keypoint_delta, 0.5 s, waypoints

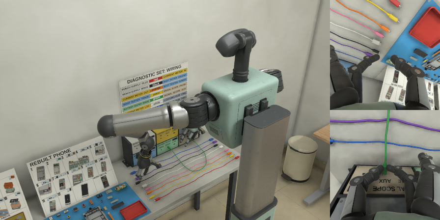R 149 1248 1762, -12 98 13, -74 0 -67, 3, tips 0 -11 144, 23 78 145, 0 10 146, -23 78 145. L -151 1175 1322, -16 98 9, -51 0 -86, 24, tips 0 22 145, 23 -102 129, 0 -20 146, -23 -101 131. Base. Camera 1299, -1 50 86, 100 3 0

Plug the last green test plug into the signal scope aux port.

R496499506492499498499499504t500526484i500500500m500460471r500500500 L499499502502500501495501494t500500500i500500499m500500500r500498498 B500500500
